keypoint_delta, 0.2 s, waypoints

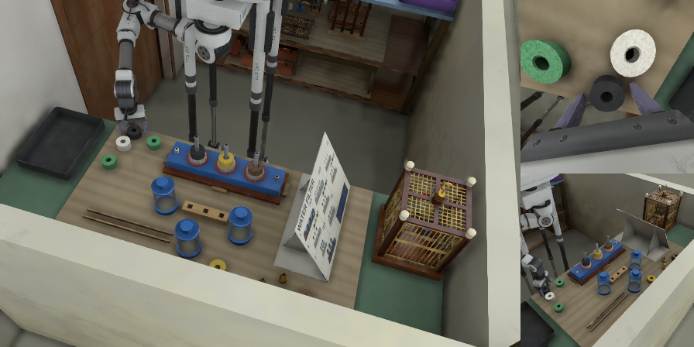R -418 1411 1242, 1 100 -1, -97 1 -23, 78. Base. Camera 1446, 5 80 60, 100 -7 0

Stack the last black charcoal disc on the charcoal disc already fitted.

R500499500474500494526500507 B499500500
